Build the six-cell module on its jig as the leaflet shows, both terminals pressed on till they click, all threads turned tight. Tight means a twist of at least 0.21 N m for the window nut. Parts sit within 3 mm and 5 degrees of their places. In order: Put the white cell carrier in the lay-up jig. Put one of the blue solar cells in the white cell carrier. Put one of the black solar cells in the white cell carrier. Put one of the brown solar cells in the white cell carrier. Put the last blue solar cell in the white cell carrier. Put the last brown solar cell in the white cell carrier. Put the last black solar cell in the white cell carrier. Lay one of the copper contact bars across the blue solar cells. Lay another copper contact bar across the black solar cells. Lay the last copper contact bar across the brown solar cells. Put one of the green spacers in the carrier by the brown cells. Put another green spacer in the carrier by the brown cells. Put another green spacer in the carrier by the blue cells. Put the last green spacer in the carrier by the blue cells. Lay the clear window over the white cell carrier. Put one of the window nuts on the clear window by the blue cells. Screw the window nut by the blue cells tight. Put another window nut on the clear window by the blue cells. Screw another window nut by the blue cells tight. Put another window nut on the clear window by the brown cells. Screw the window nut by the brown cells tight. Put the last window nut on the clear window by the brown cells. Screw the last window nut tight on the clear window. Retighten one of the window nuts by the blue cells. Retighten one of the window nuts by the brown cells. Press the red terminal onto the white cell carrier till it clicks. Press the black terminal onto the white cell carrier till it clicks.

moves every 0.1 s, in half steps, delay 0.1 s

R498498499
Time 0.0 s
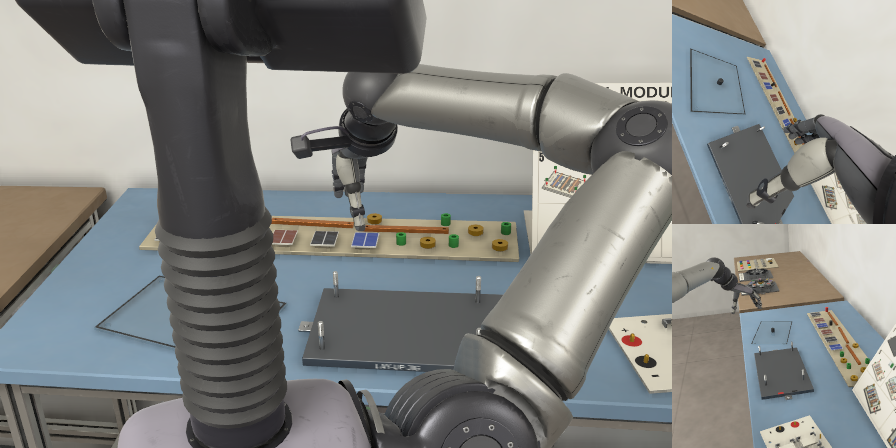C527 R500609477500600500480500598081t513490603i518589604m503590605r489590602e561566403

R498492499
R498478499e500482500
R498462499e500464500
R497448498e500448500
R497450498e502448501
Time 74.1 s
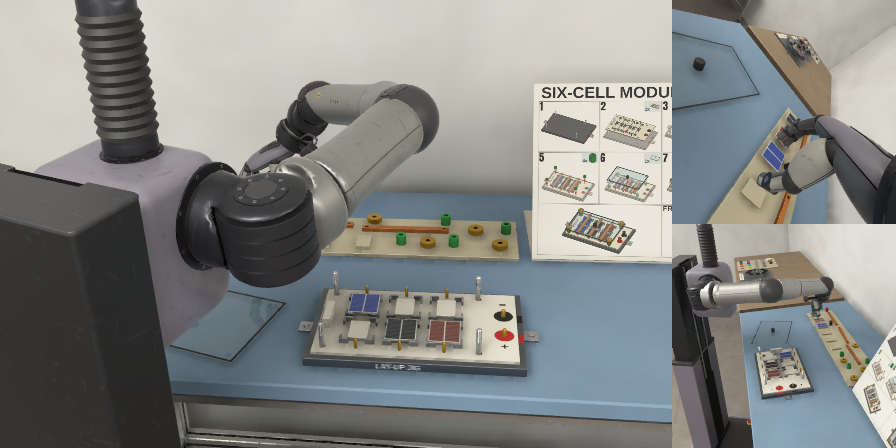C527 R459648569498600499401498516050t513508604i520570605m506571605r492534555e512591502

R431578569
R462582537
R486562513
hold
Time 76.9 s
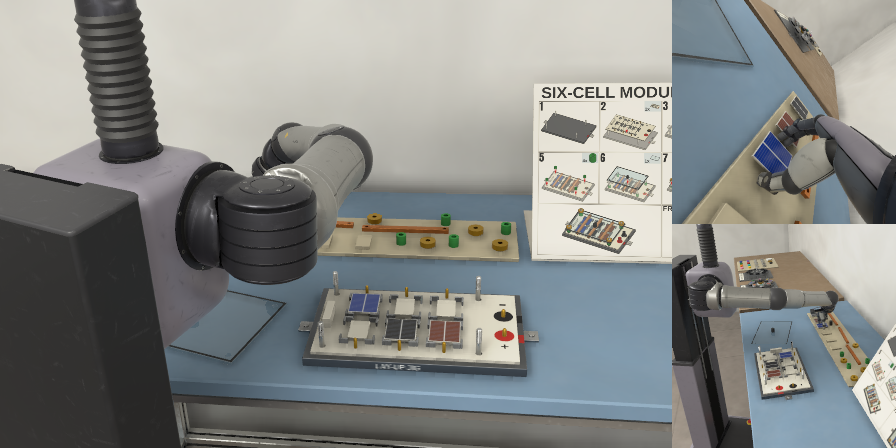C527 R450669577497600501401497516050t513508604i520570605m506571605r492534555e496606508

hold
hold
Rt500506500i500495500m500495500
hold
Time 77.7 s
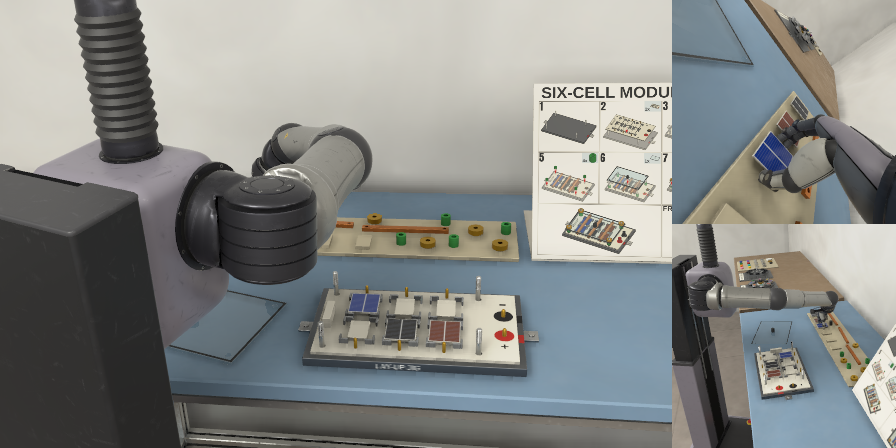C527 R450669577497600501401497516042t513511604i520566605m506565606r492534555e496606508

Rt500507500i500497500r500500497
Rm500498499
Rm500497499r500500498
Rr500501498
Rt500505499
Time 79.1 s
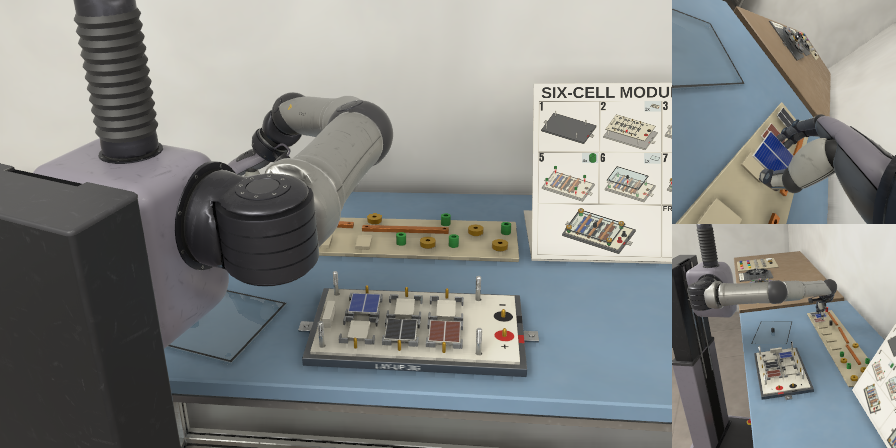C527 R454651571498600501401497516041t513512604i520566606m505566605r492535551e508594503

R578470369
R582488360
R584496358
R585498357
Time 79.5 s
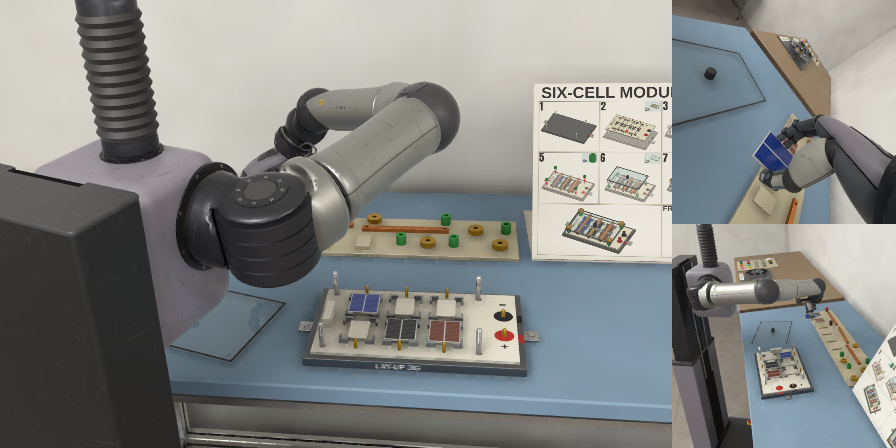C527 R467647551497600502401497517041t513512604i520566606m505566605r492535551e528586488

R585500357497498501500
R585500357
R584500358
R584500358
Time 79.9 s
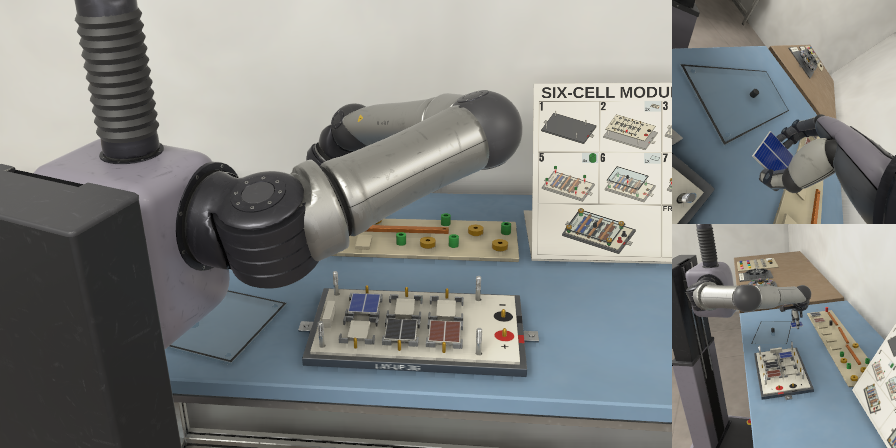C527 R482647526497600501401497516041t513512604i520566606m505566605r492535551e541584467

R584502358
R582504360
R581512366
R567542386
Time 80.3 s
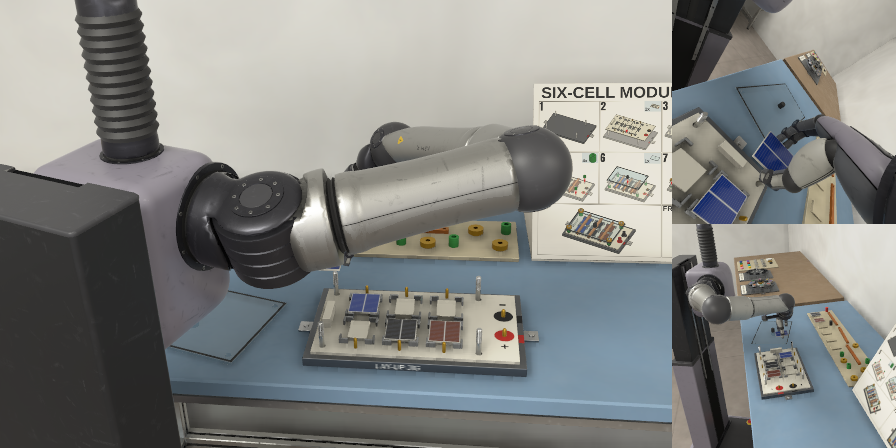C527 R493648507497600502401497516041t513512604i520566606m505566605r492535551e547588440

R551574412
R530588446
R517582473
R505556489
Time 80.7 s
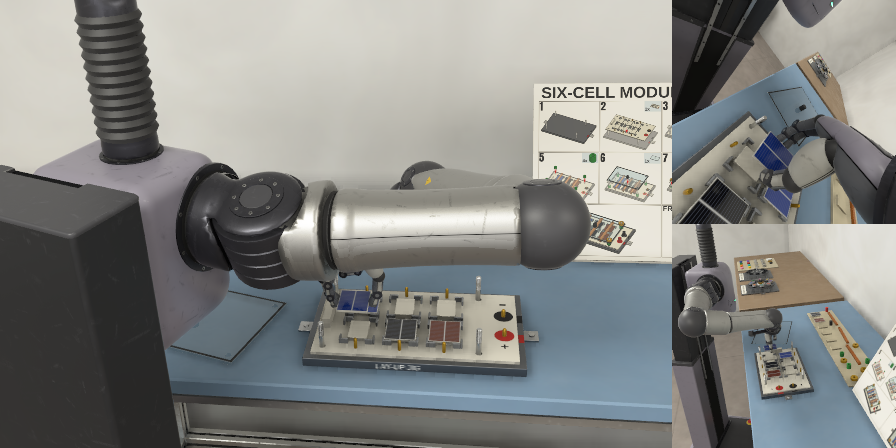C527 R500659496497600501401497516041t513512604i520566606m505566605r492535551e547594428

hold
R498512499
hold
hold
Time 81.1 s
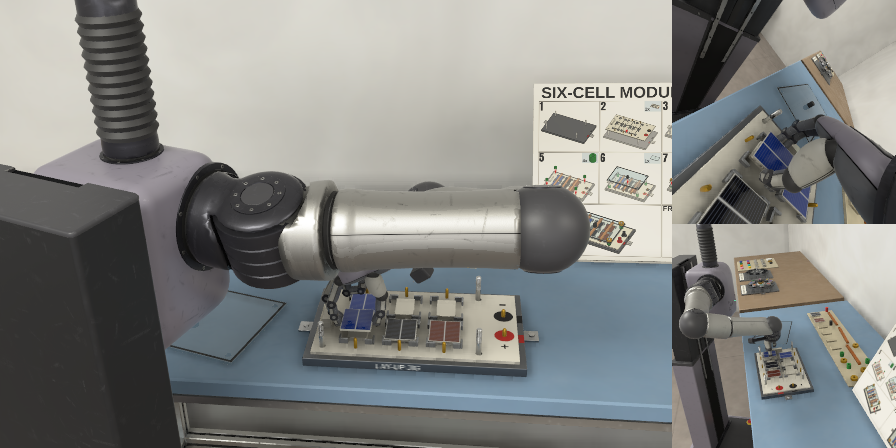C527 R500663495497600501401497516041t513512604i520566606m505566605r492535551e547595429

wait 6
R498498503
hold
hold
hold
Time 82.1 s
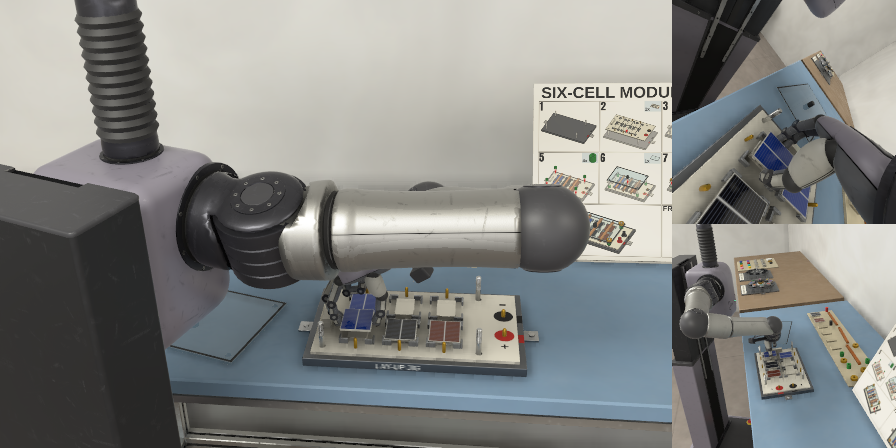C527 R500663496497600501401497516041t513512604i520566606m505566605r492535551e547595429

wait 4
R499508497498500499500
R501514496496500499500
R501516496
R501512498
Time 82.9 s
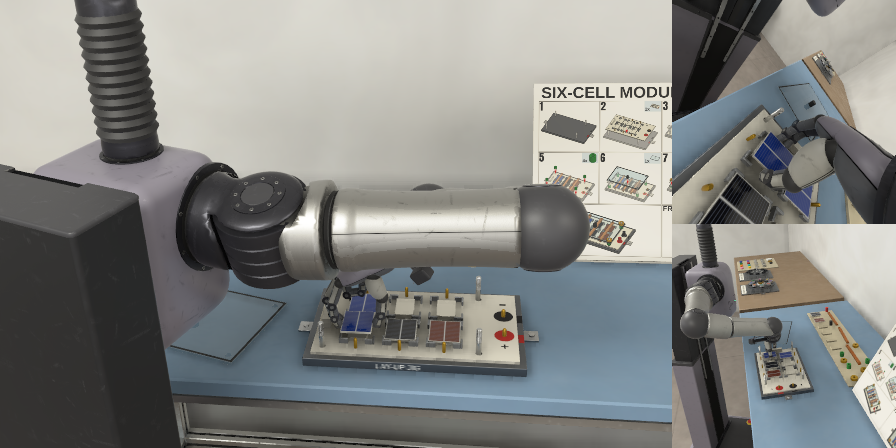C527 R500665495497600499401497516041t513512604i520566606m505566605r492535551e547595430

hold
R497504501
R497504501
hold
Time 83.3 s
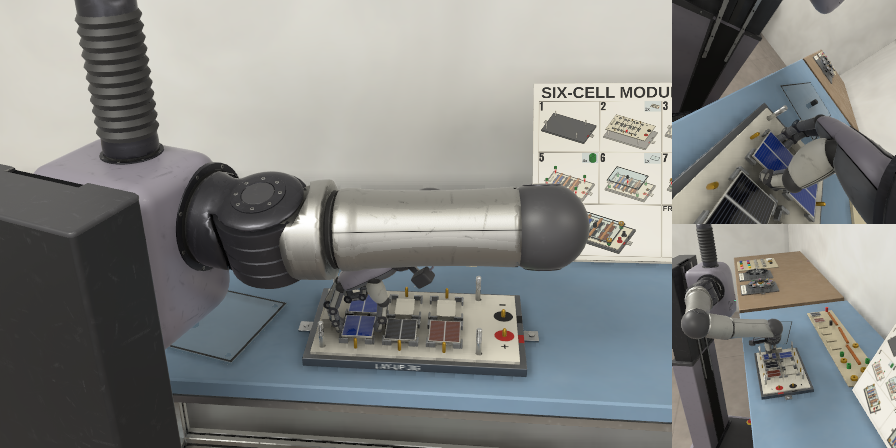C527 R501666495497600499401497516041t513512604i520566606m505566605r492535551e547595430

hold
hold
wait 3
Rt500503500i499498500m500499500
Rt500501500i500501500m500501500
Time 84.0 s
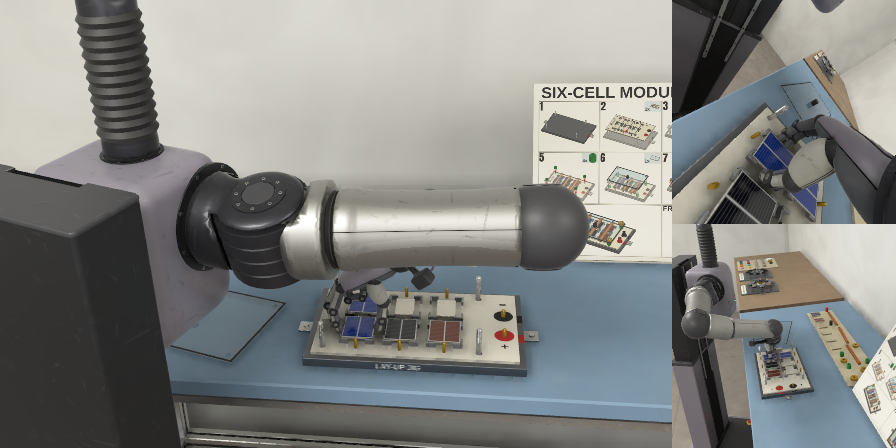C527 R501666495497600499401497516041t513512604i520566606m505566605r492535551e547595431

Rt500498500i500502500m500502500
Rt500497500i500503500m500503500
Rt500496500i500504500m500504500
Rt500497500m500504500
Rm500504500
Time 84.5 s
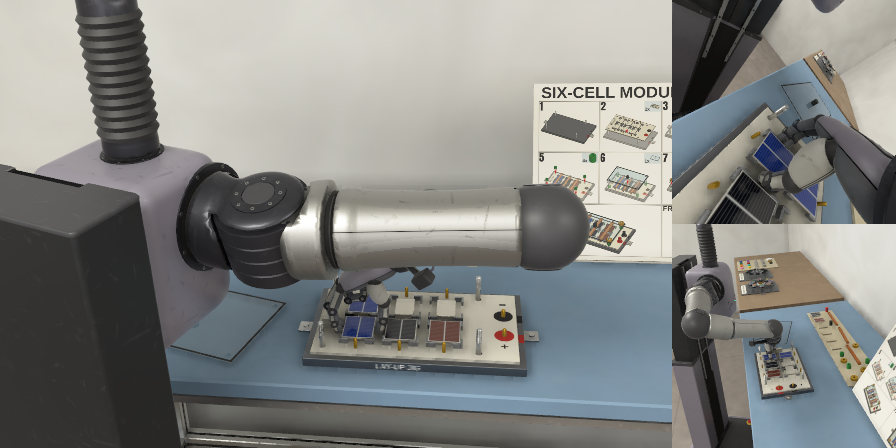C527 R501666495497600499401497516047t512509604i520569606m505567605r492535551e547595431

Rm500504500
Rm500505500
R497500501
Rm500505500
R497500501m500505500
Rm500506500
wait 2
R496500499506500499500
R494498501508500498500m500506501
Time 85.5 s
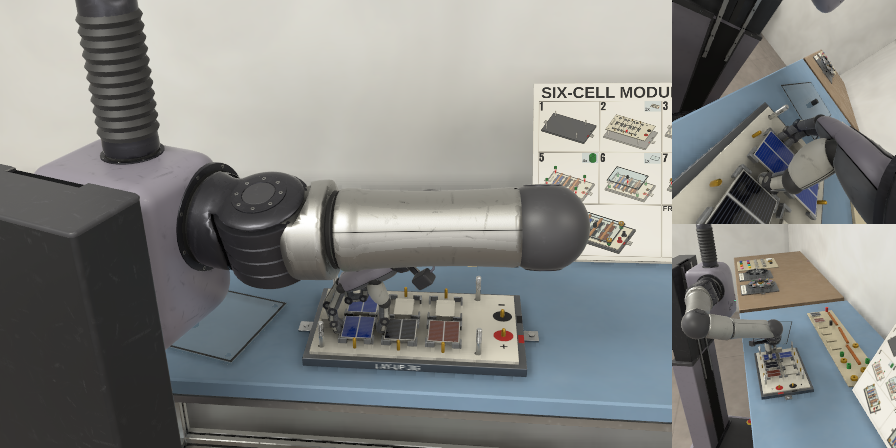C527 R501666495497600499401497516049t512509604i520570606m505569605r492535551e547595430

R493498500510500500500m500507501
hold
R494500501m500507500
R494500501501500498500
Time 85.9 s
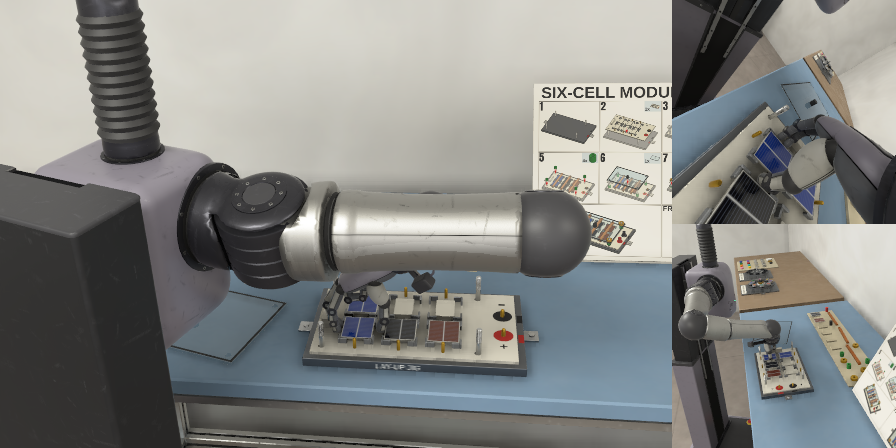C527 R501666495497600503401497516050t512508604i520570606m505570606r492535551e547596428

hold
hold
hold
Rt500505500i500496500m500499500r500499505
Rm500496500
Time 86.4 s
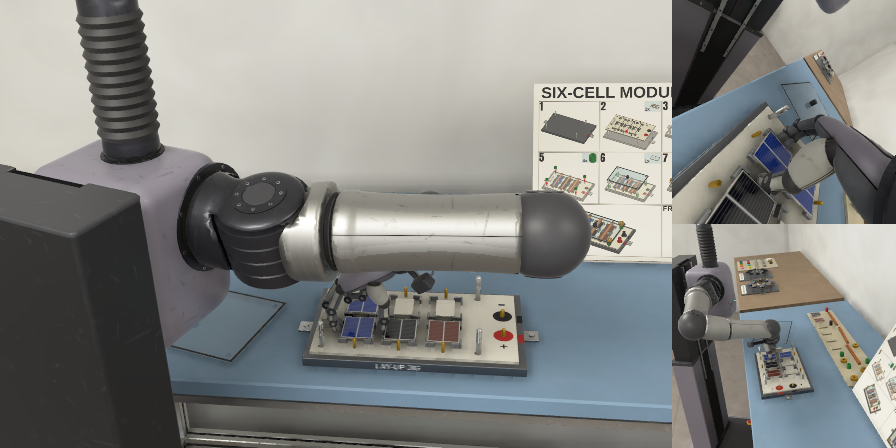C527 R501666495498600504401497516049t512509604i520570606m505569605r492534552e547596428

Rt500505500i500496500m500496500
Rt500504500i500495500m500495500
Rt500499500i500495500m500501500
Rt500501500i500499500m500499500
Rt501506499i500499499m500498499r500500499
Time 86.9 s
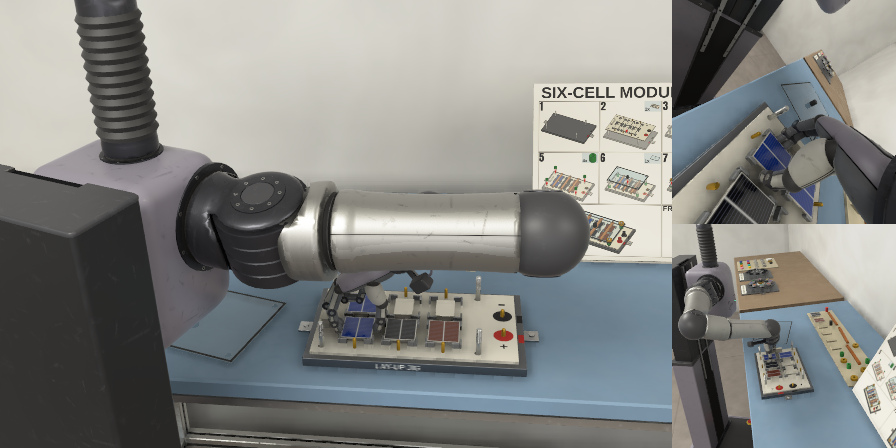C527 R500666495498600504401497516042t512511605i520565606m505566605r492534555e547596428

Rr500500497
Ri500498500
Rt500505500i500497500m500497500
Rr500500498
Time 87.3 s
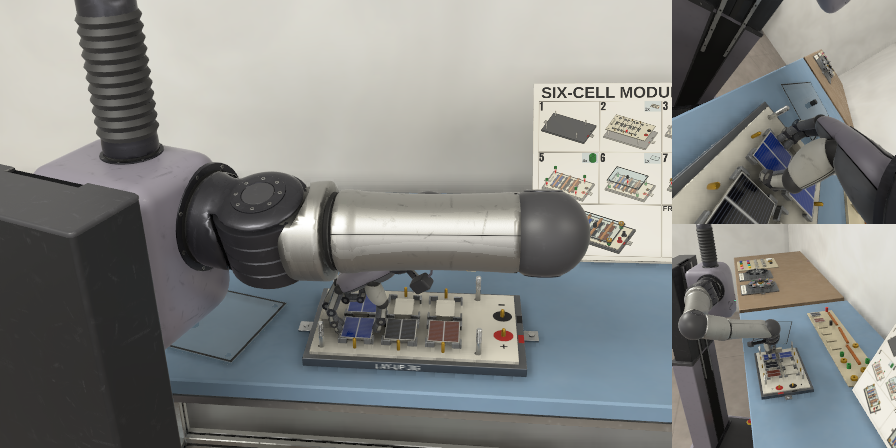C527 R500666495498600504401497516041t513512604i520566605m505565605r492534553e547596428

hold
hold
Rr500501499
hold
R500502500
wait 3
R500500500
R500498500
R500496500
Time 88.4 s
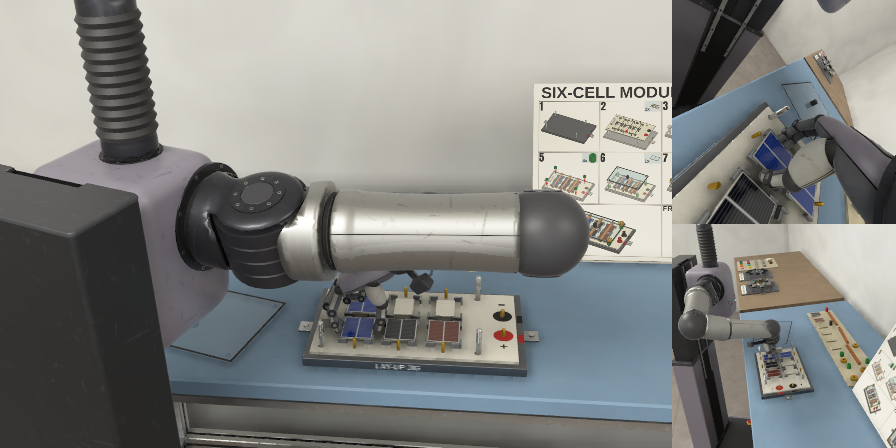C527 R500666495498600504401497516041t513512604i520565605m505566605r492535551e547596428

hold
hold
hold
R497498501
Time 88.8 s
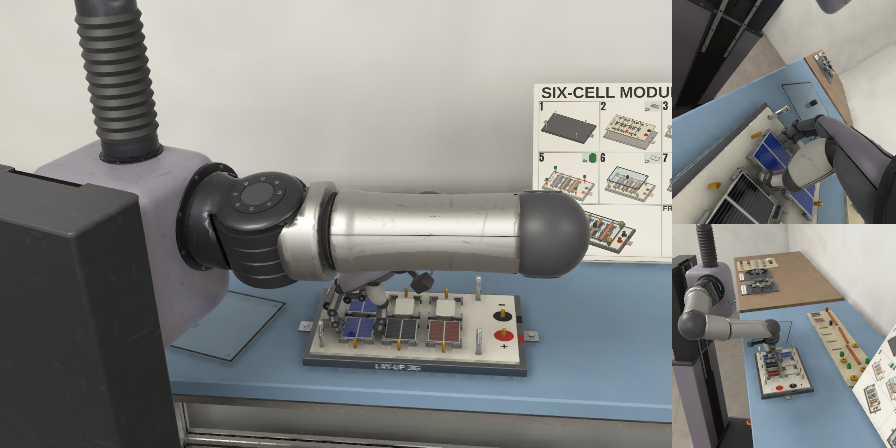C527 R500666495498600504401497516041t513512604i520565605m505566605r492535551e547596428

hold
hold
hold
hold
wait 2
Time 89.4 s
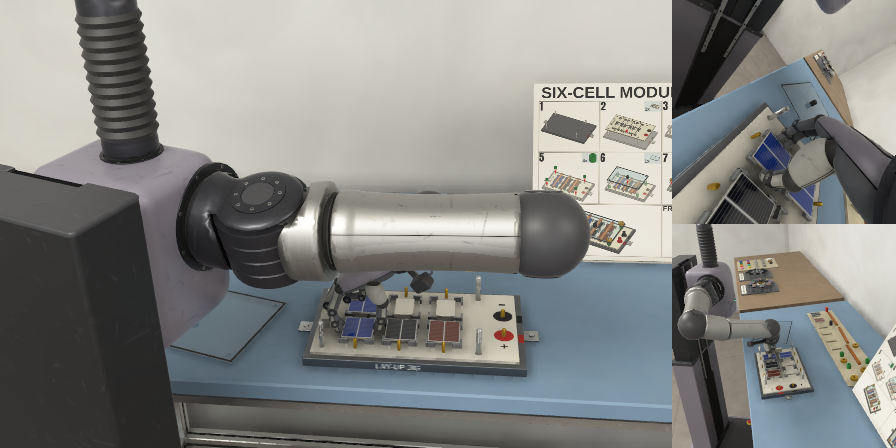C527 R500665495498600504401497516041t513512605i520565605m505565605r492535551e547596428

R497498501
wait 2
Rt500503500i500499500m500499500
Rt500501500i500500501m500499500
Rt500499500i500502500m500502500
Rt500497500i500503500m500503500
R499498502t500496500i500504500m500504500
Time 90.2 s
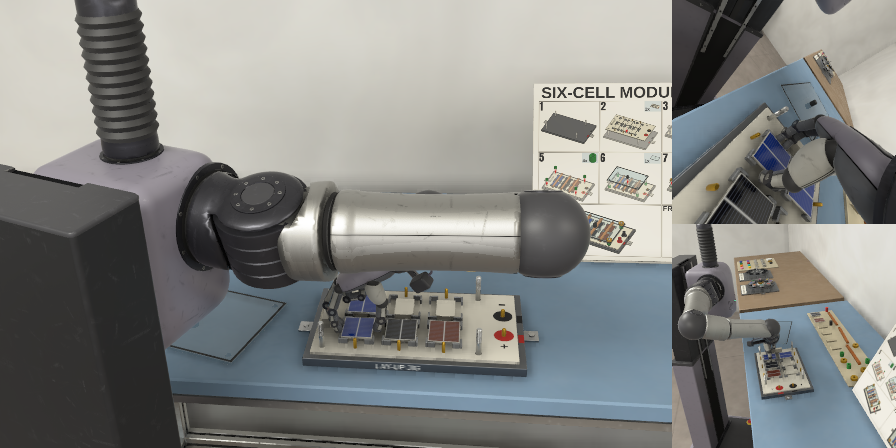C527 R500665495498600504401497516043t512511605i520567606m505567606r492535551e547596428

Rt500497500i500503500
Rm500503500
hold
hold
Rm500501500
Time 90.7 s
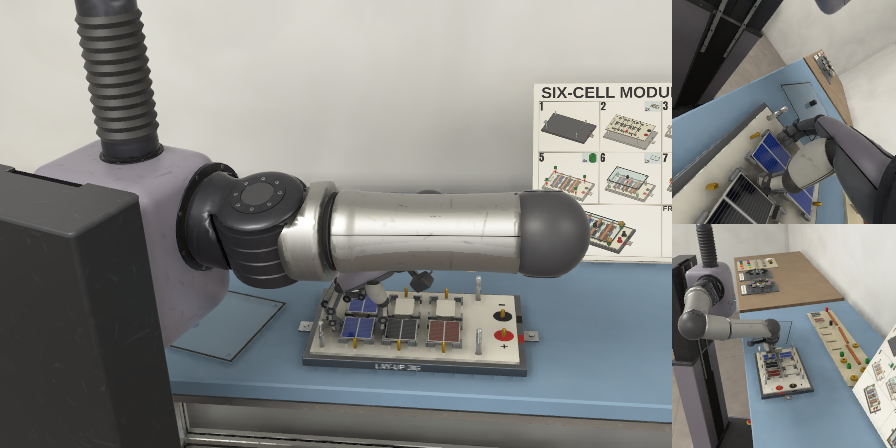C527 R501665495498600504401497516050t512508605i520570606m505571605r492535551e547596428

hold
hold
R500500500
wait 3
R497482501
R497460501
R497432501r500500501
R497414501r500499503
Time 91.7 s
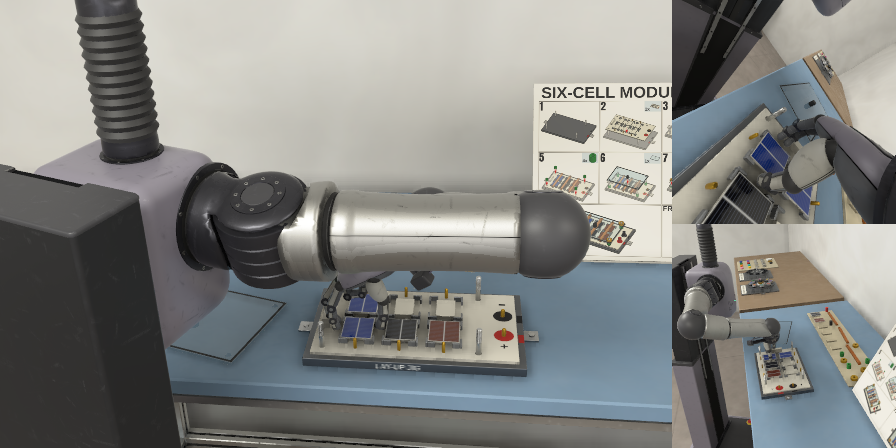C527 R501662495498600504401497516050t512508605i520570606m505571605r492535551e546595426

R497414501r500499504
R497426501
R498450499r500500502
Rt500501500
